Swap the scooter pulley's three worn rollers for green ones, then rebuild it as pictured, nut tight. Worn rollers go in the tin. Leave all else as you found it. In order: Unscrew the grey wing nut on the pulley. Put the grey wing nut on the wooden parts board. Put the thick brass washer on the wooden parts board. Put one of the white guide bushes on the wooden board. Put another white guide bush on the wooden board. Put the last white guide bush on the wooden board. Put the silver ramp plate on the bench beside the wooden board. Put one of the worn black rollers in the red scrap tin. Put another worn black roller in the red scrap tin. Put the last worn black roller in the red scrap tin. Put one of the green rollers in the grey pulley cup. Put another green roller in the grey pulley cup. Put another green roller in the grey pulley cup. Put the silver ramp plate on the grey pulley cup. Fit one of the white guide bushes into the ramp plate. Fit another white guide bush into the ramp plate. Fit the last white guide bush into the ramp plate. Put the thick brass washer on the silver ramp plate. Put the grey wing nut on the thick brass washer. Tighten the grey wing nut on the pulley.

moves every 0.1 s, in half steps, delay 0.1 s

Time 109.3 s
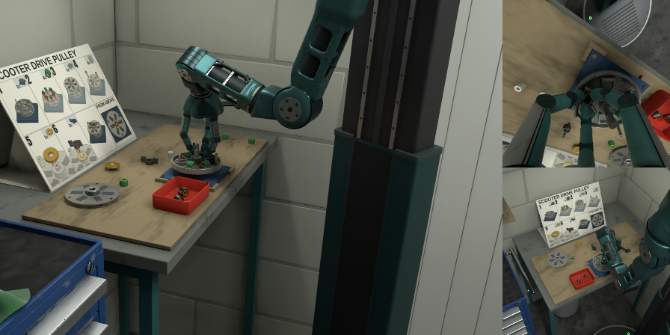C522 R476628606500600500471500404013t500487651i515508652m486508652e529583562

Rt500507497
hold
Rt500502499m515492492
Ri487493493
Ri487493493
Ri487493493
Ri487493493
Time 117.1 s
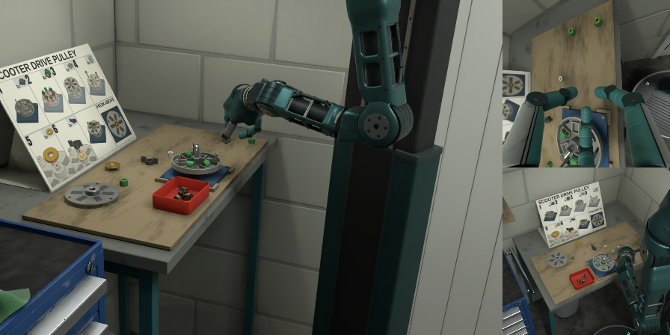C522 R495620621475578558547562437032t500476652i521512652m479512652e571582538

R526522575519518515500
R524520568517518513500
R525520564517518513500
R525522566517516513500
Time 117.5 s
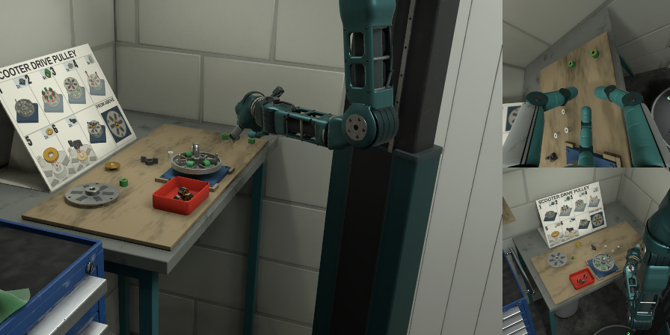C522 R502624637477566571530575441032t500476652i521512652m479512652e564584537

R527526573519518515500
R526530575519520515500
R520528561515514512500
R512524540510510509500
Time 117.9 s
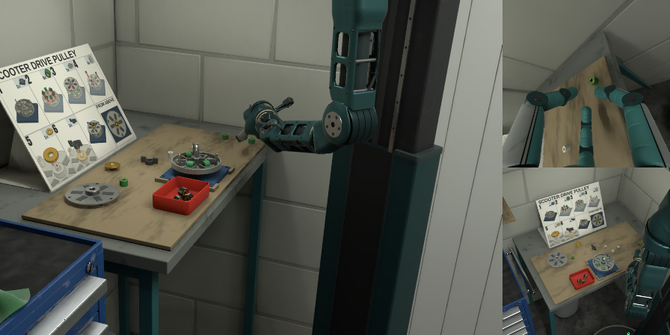C522 R507630653481553582515584448032t500476652i521512652m479512652e555586545

R506514518
R503504505502502500500
hold
hold
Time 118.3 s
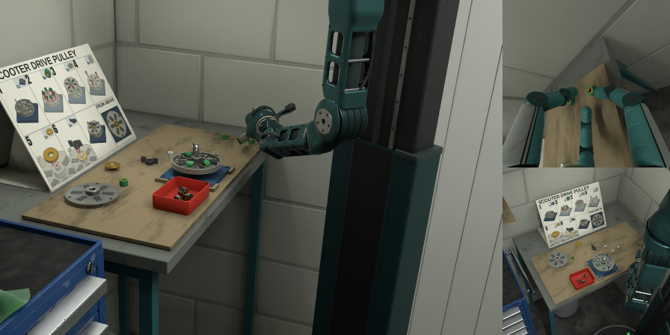C522 R508632657482550585511587451032t500476652i521512652m479512652e551586551

hold
hold
hold
R501504504
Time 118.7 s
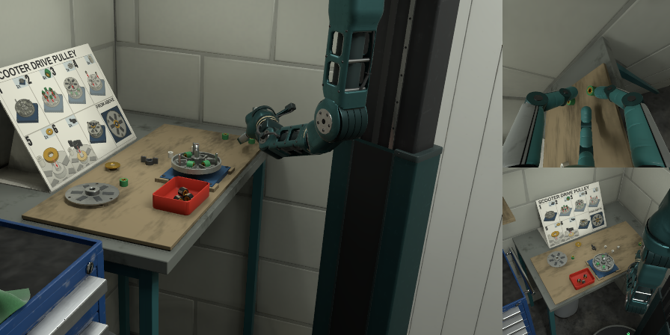C522 R508632657482550585511587451032t500476652i521512652m479512652e551586551

R499508510
R497512522
R494516532
R495516530
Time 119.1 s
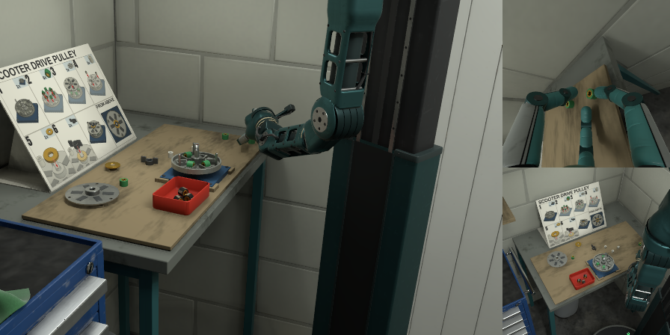C522 R508634660482550585511587451032t500476652i521512652m479512652e550586553

R495512521
R498506510
hold
hold
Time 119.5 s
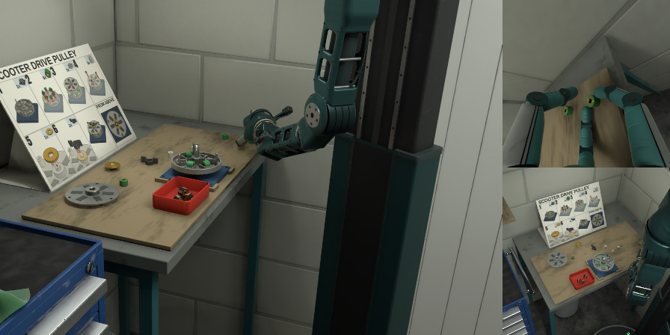C522 R507637664482550585511587451032t500476652i521512652m479512652e547586559

Rt500502500i498499500m502499500
Rt500505500i496497500m503498500
hold
Rt500505500i495497500m504498500
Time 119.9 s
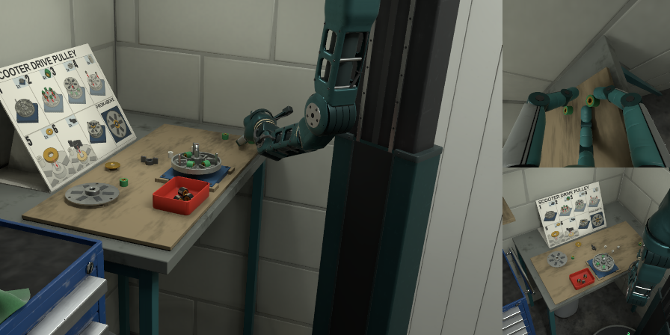C522 R507636664482550585511587451026t500479652i518511653m481511652e547586559

Ri497498500m504498500
Rt500501499i497498498m502499499
Rt500505497i491495495m508495496
Rt500510495i485492491m514492492
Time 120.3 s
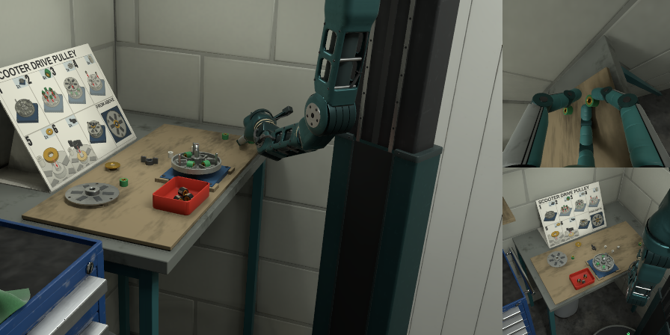C522 R507636664482550585511587451021t500482652i516509652m483510652e547586559

Rt500511495i484490491m516491491
Rt500509495i482490489m518489489
Rt500504498i483490490
Rt500501500i484491491m516491491
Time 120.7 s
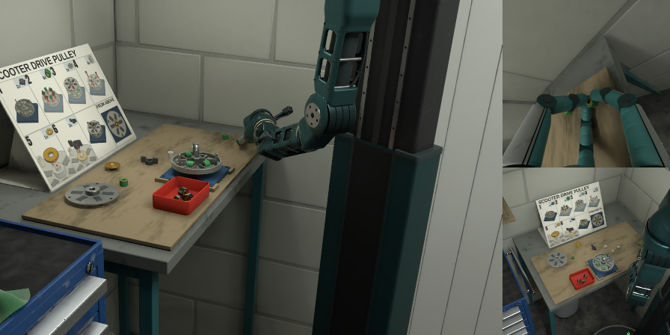C522 R507637664482550585511587451010t500494646i514508651m484509651e547586559

Rt500498501i485491491
Rt500498501i486492492m515492492
Rt500498501m514492492
Ri487493493m513492493
Rt500499501
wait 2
R500494500t500499500i488493493m513493493
R499486498498500500500
R495478488486502497500i488493494m512493494
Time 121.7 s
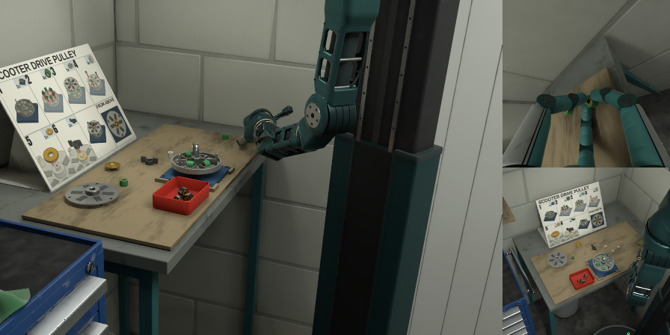C522 R507636664482550585511587451012t500492648i514508651m484509651e547586558

R486474476474502496500i487493493m513493493
R481478470472498495500t500501499i486492492m514492492
R481488470477498494500
R484492473477500494500t500502500
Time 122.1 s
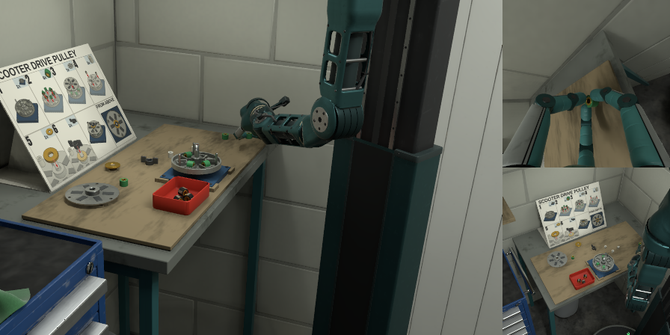C522 R505632660484563576513578439012t500491647i514508651m484509651e550586553

R484494475475500494500t500502499i484491491m516491491
R482496475472498495500
R481496470468498494500t500500499i485492492m515492492
R476498465463500491500t500499501i486492492m514492492
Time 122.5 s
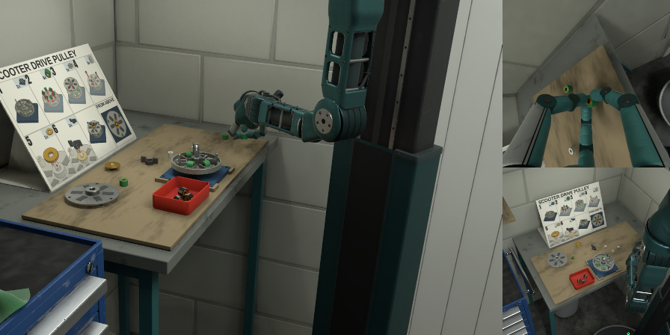C522 R501630654486576564516565426011t500494646i514508651m484509651e551586552

R467500452452500488500
R458504438439498487500m515492492
R451508432431496487500
R453512434432498485500m514492492
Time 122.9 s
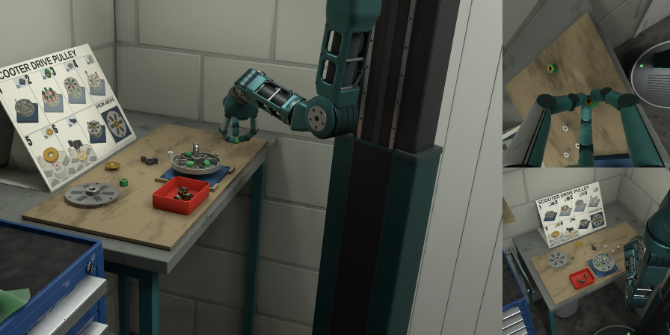C522 R495631643493594534520535409011t500493647i514508651m484509651e546586557

R462518445441498487500t500499500i487493493m513492493
R475524459457500491500m513493493
R489526479477500494500t500499501i488493494m512493494
R498520493i488493493m513493493
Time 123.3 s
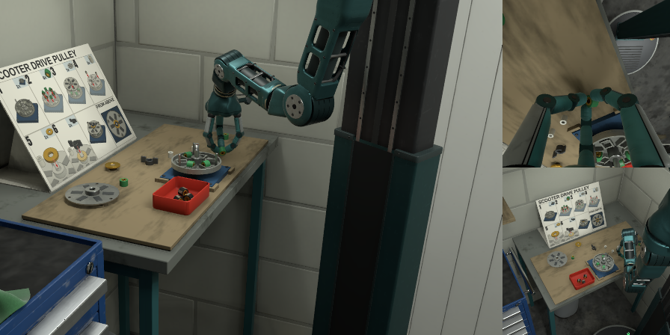C522 R487635629502600493523493403012t500492647i514508651m484509651e535583568

R502512499t500501500i487492493m513492493
R502504500t500500499
Rt500499500i488493494m512493494
Ri489493494
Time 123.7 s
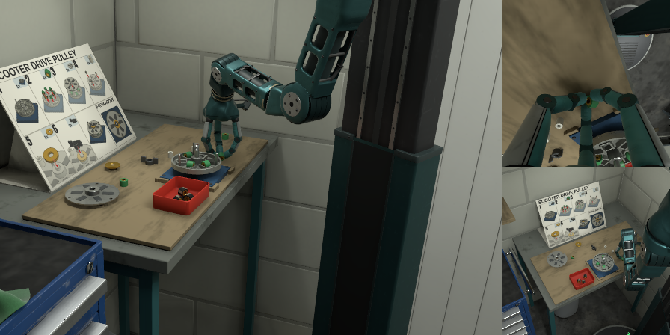C522 R486638628503599490523490403012t500492647i514508651m484509651e534583569

Rt500500501i487493493m513493493
Rt500501500m513492493
hold
R501502504t500496501i492496496m508495496
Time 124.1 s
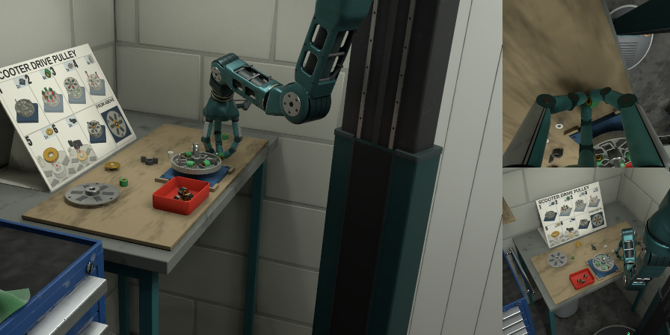C522 R486638629503599490523490403012t500491648i514508651m484509651e534583569

R500502506t500490503i500500499m502499499
Rt500483504i509505501m494504501
Rt500486503i509505501m493504501
Rt500491502i509505501m493504501
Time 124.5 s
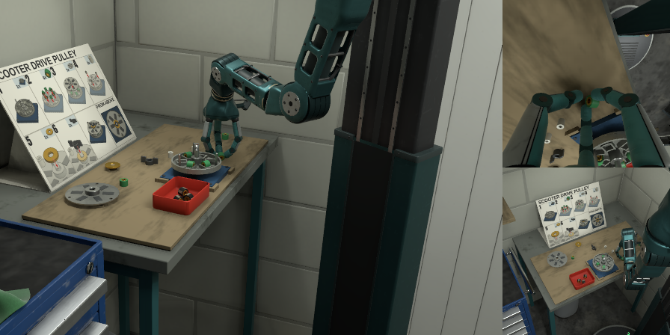C522 R486638629503599490523490403022t500482651i517510651m482510652e534583570

R500500500i504502501m497502501
Ri501500500m499500500
hold
hold
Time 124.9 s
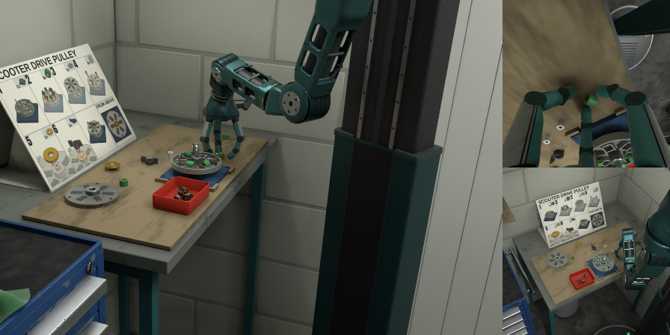C522 R486638629503599490523490403038t500473652i524514653m476514653e534583570

R500484500
R500468500500504500500t500503500i498499500m503498500
R499470498504522501500t500505500i496498500m504497500
R500478494508542500500t500505500i496498500
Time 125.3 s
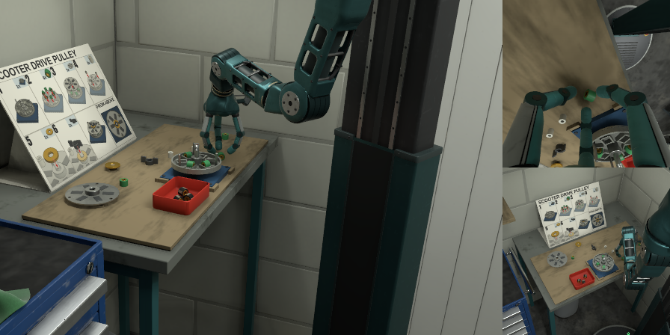C522 R486634629502600490520490402035t500475652i523513652m478513653e534583570

R498484491511554499500i496498500m503498500
R498486493511556499500t500505498i494497497m506496497
R497488495510544501500t500501500i498499500m501499500
R497492495506532500500
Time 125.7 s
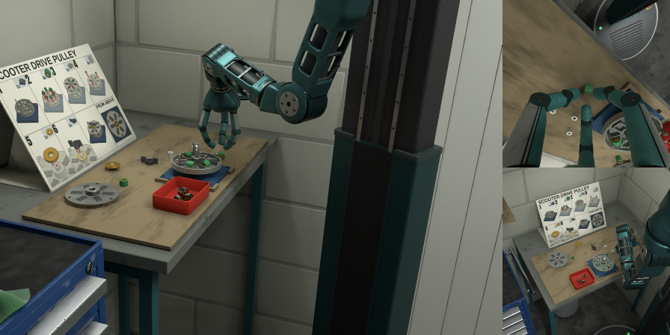C522 R486630628500600498482498402022t500481652i517510651m483510651e532583569

R499496498502518499500
hold
R500500500
hold
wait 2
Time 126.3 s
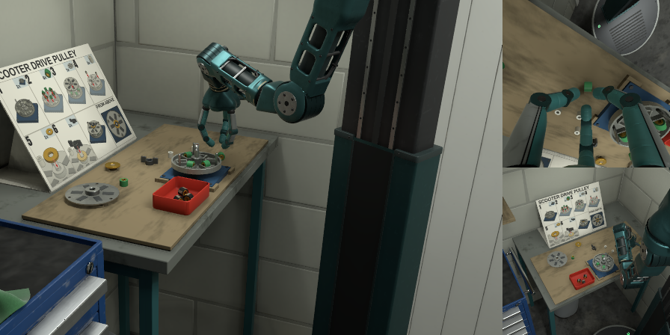C522 R485629628500600500471500404025t500480652i518510652m482510652e530582569

hold
R501506496500502500500
R502514492500504500500
R501524494
R500530498
R500528500
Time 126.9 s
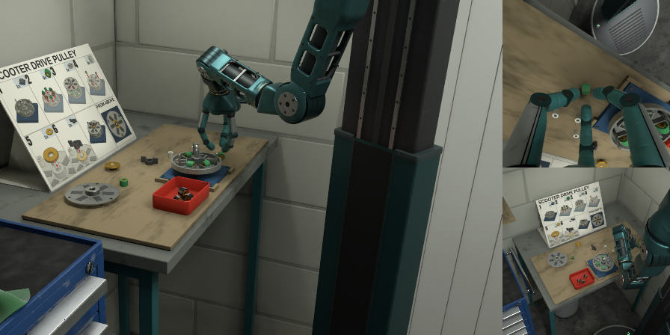C522 R486632627500600500469500405025t500480652i518510652m482510652e531583568

R500520500
R500512500
hold
hold
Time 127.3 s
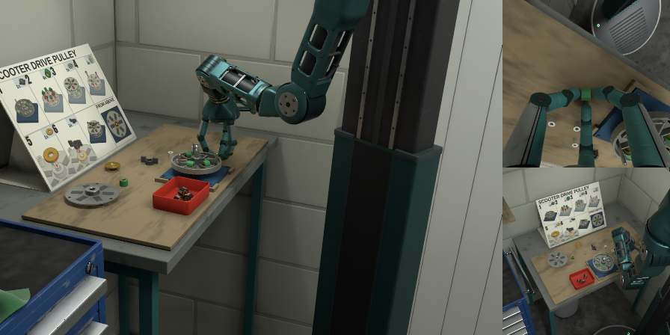C522 R486637627500600500469500405025t500480652i518510652m482510652e531583568

Rt500503500i498499500m502499500
Rt500505500i496498500m504498500
Rt500505500i496498500
Rt500505500i496498500m504497500
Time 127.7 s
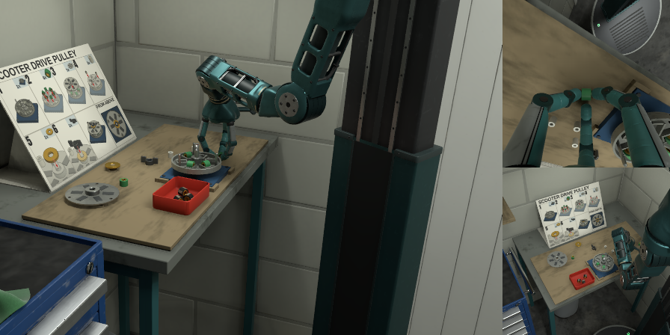C522 R486637627500600500469500405019t500483652i516509653m484509653e531583568

Rt500499500i499500500m504497500
Rt500499500m504497500
R500500498t500505498i494496497m504498498
Rt500510495i489494494m508495494
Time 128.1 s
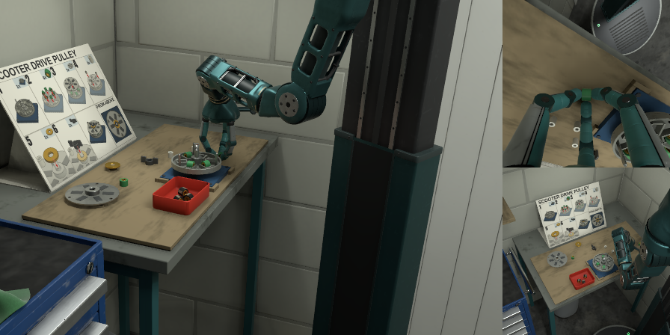C522 R486637627500600500469500405015t500483653i515509653m489506653e531583568

Rt500513494i485492492m511494492
Rm509495494
Rt500509496i488493494m505497497
Rt500507497i490494495m503498498
hold
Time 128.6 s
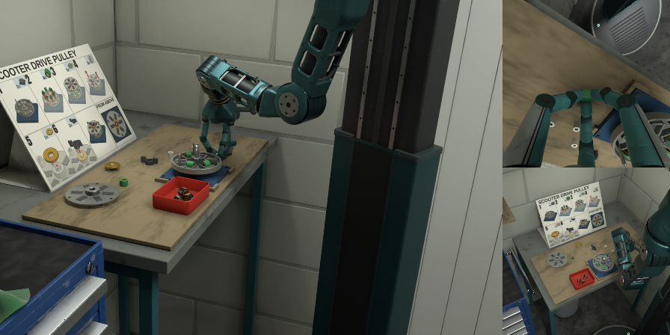C522 R486637627500600500469500405010t500486652i514508652m492505650e531583568

R500498500
R500492500i491494495m503498498
R499482498
R491458487
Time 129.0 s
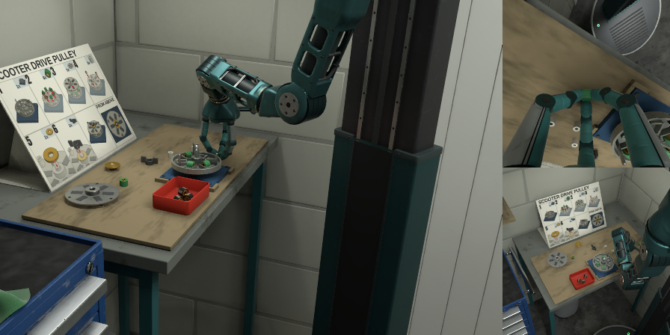C522 R486636627500600500469500405011t500485652i514508652m491505650e531583568

R479438470
R462428447500498500500t500509496i490493494
R448432427t500510496i488492494m505497498
R440442412t500511495i487492493m506496497
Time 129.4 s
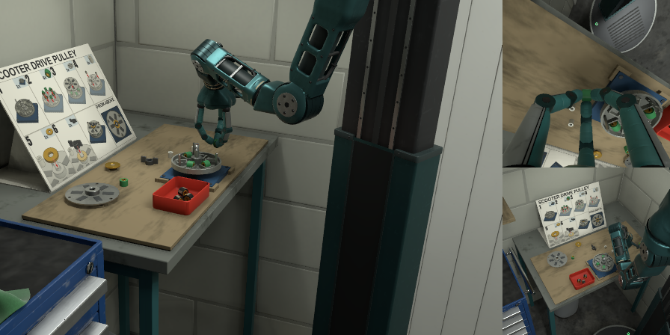C522 R481625620500600501470500405011t500485652i514508652m491505650e529582567

R434458409498498500500i487491492m507496496
R438482412i486491492
R445506422i486491492
R463524449i487491492
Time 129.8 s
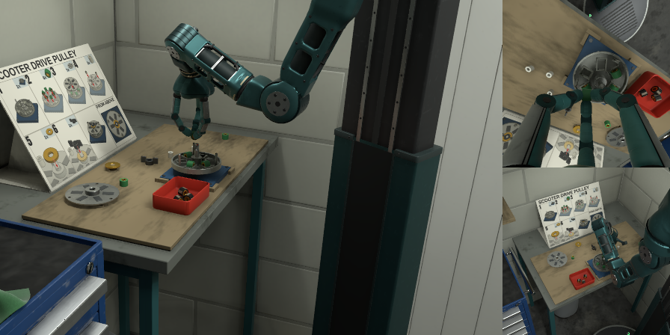C522 R468616601500600501471501404010t500486652i514508652m492505650e521581563

R482530475t500510496i489492494m504497498
R496520493t500508496i490493495m502498499
R500508498i491493495m502499499
Ri490493495
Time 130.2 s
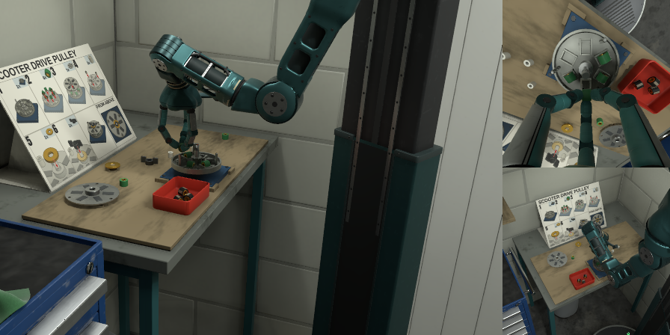C522 R463620594500600500471500404010t500486652i514508652m491505650e519580561

Ri490493495
Ri490493494
Ri490493494
Ri490493494
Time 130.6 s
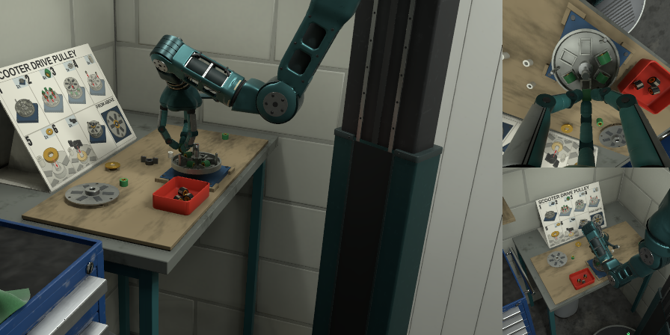C522 R463621594500600500471500404011t500486652i514508652m491505650e520580561

Ri490493495
Ri490493495
Ri490493495
R500500500i490493494
R500504502i490493494
R501508504i490492494m502498499
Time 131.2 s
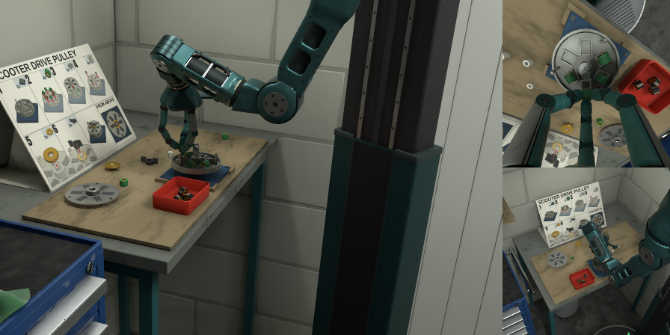C522 R463621594500600500471500404011t500486652i514508652m491505650e520580561

R501518502i490493494
R500528500i490493495
R500526500i490493495m502498499
R500518498i490493495
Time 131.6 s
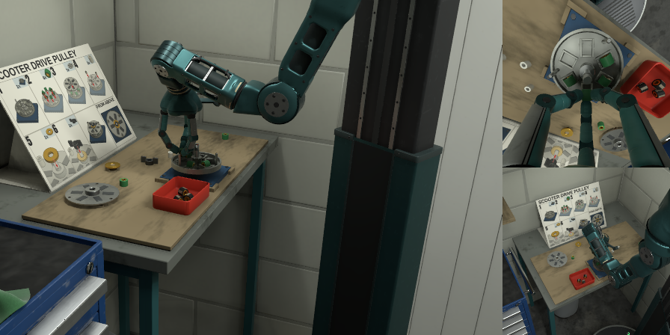C522 R463625595500600500471500404011t500485652i514508652m491505651e520580561

R500514498i490492494m502498499
R500512500500498500500i490492494m502498499
R500506500i490492494m502498499
R500502500i490492494m502498499
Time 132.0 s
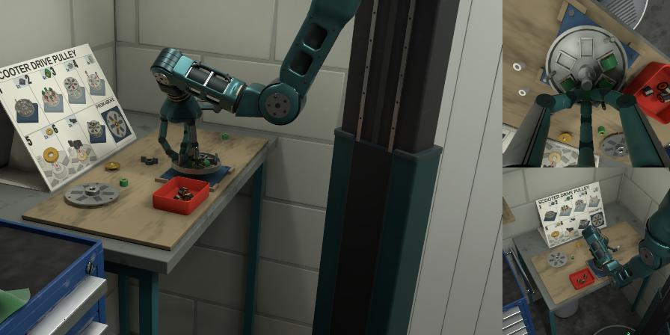C522 R463628594500600500471500404011t500485652i514508652m491505651e521581560

Rt500509495i490492494
Rt500510495i489492494m503498498
Rt500508496i491493495
Rt500503499i497498498m501499499
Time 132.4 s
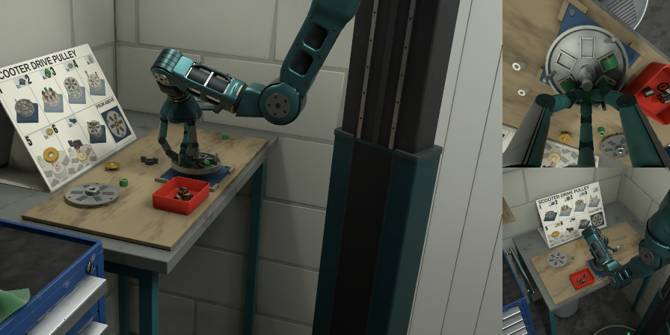C522 R463628594500600500472500404010t500485652i514508652m491505651e521581560

Rt500499500i501500500m499500500
Rt500499500i501501500m498501500
Rt500498500i502501500m498501500
Rt500498499i502501500m497502500
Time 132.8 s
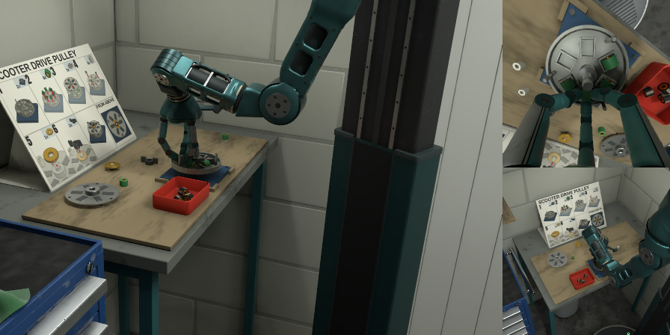C522 R463628595500600500472500404013t500484653i515508652m490506650e521581560

Rt500496500i504502501m496502501
Rt500497500i504502501
Ri505503501
hold
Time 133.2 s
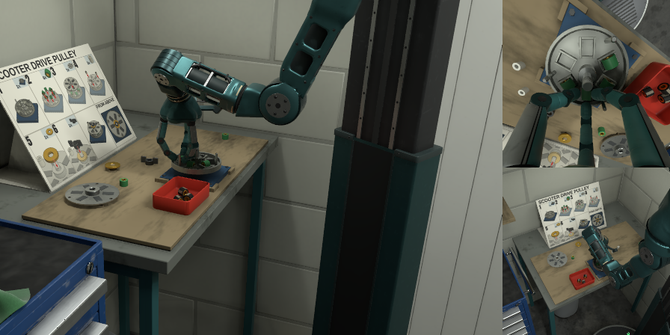C522 R463628595500600500472500404019t500480652i516509651m487508651e521581560

hold
Ri504503501
hold
R502498499i505503502
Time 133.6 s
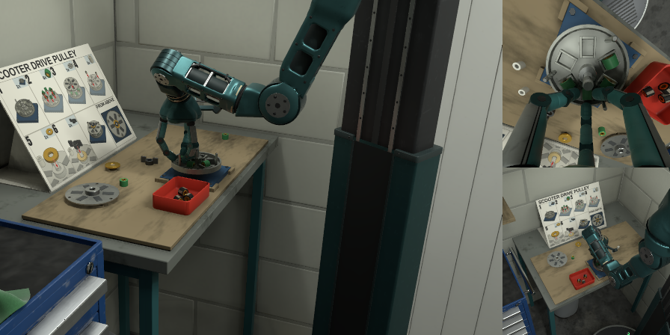C522 R463628595500600500472500404021t500480652i517510651m486508651e521581560

R502484499
R502466500t500497500i508504502m496503500
R502444509504498499500t500496500m494504501
R507430520511496499500i500500499
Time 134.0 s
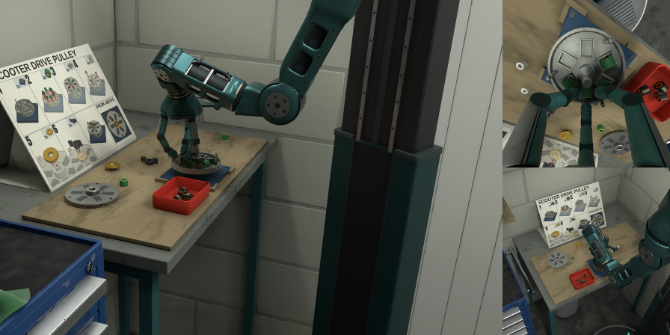C522 R463625594500600500472500404025t500479652i522513653m486508651e521581560

R517436548523492500500i497499499m496502501
R528452575535486499500
R539480592542482496500
R543504600546482497500m499501500
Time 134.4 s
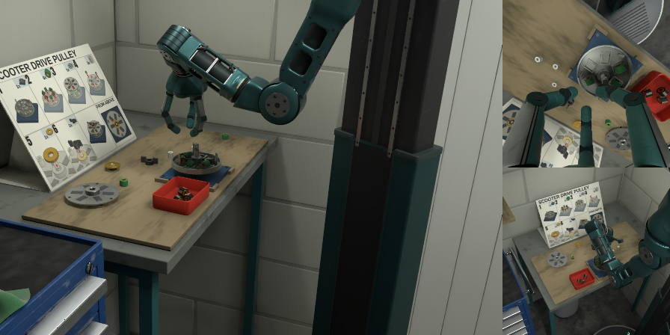C522 R467612605500599516478516404032t500476652i522513652m480512652e522581561

R544524602550482498500
R540534601550482498500
R540542601550482496500
R539546599548482498500
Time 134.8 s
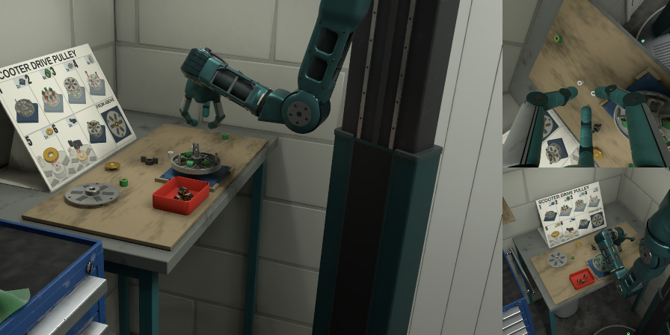C522 R476615628498587549491548413032t500476652i521512652m479512652e535585559

R540552595546480497500
R539554590544480499500
R533554581539482500500
R526548568533486498500
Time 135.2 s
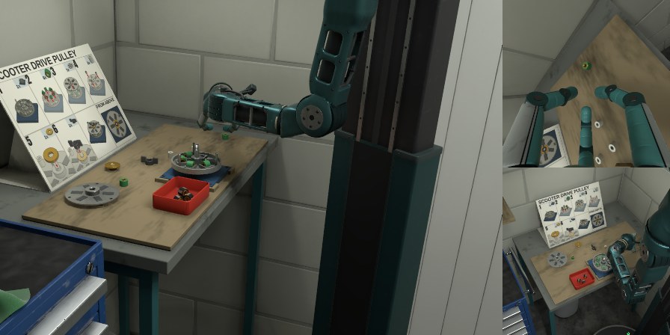C522 R484624650492566574503575434032t500476652i521512652m479512652e542586558

R518538550525488498500
R512528534516492500500
R508516517508496500500
R503504505504498501500
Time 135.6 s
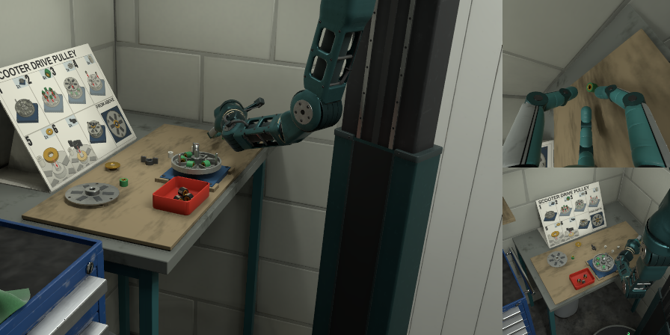C522 R488632662485551585509586449032t500476652i521512652m479512652e539585563

hold
hold
hold
hold
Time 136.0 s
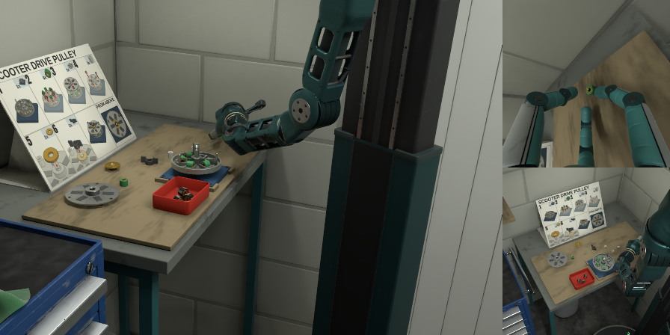C522 R489632662484550585509587451032t500476652i521512652m479512652e539585564

hold
R501502504
R501504513
R498512524
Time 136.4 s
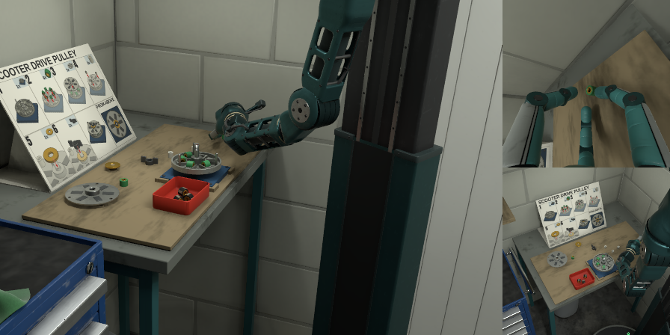C522 R489633663484550585509587451032t500476652i521512652m479512652e538585564

R494518532
R494518532
R494514523
R497506512
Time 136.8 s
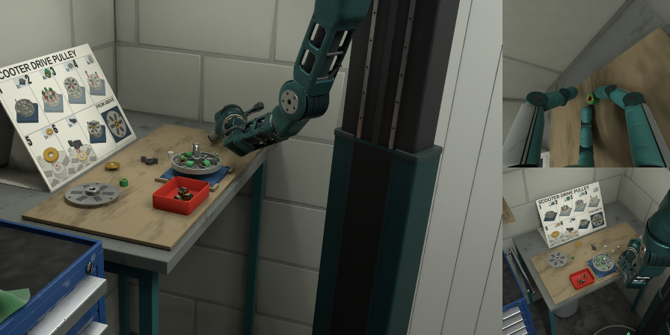C522 R488636669484550585509587451032t500476652i521512652m479512652e533582571

hold
hold
Rt500503500i498499500m502499500
Rt500505500i496498500m504498500
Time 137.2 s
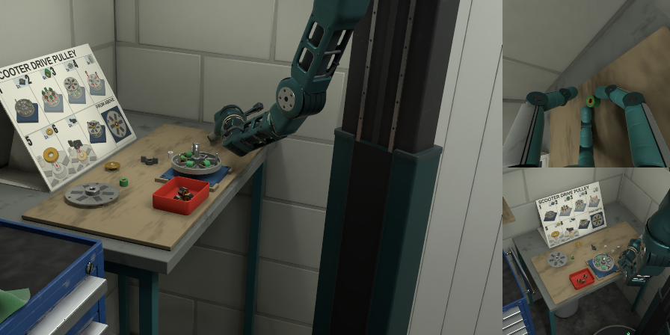C522 R488636670484550585509587451032t500476652i521512652m479512652e532581574

hold
Rt500505500i496498500m504498500
Ri496498500m504498500
Rt500505498i494497497m506496497
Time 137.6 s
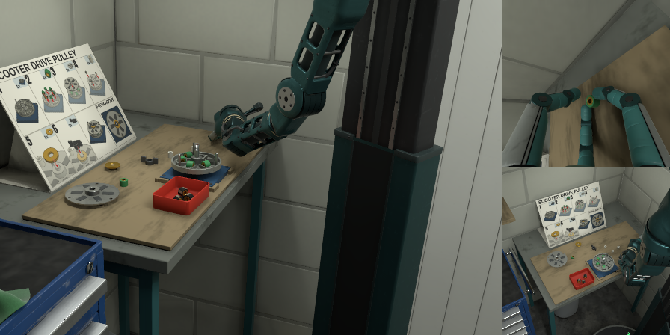C522 R487637670485550585509587451022t500482652i518510652m483510653e532581574

Rt500510495i487492492m514492492
Rt500512493i483490489m517490489
Rt500508496i485491492m515491491
Rt500502499
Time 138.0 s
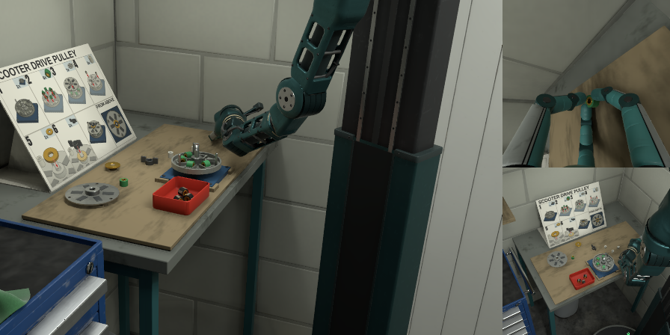C522 R487636670484550585509587451012t500493647i515509651m485509651e532581574

Ri485491492
hold
Ri486492492m514492492
Rt500499501i487492493m513492493
R500494500
R500486498498502500500m513493493
